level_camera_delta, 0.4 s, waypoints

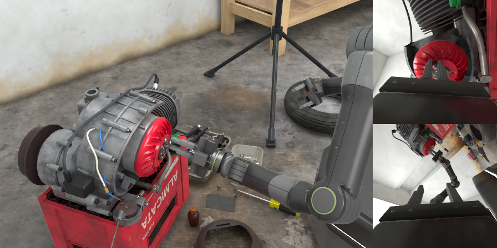R 391 802 1279, -63 -23 -74, 38 74 -56, 58. L -67 712 911, -90 -19 39, -34 88 -33, 12. Camera 1117, -2 58 82, 100 4 0

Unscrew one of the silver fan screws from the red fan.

R500500500 L501494499585519463496
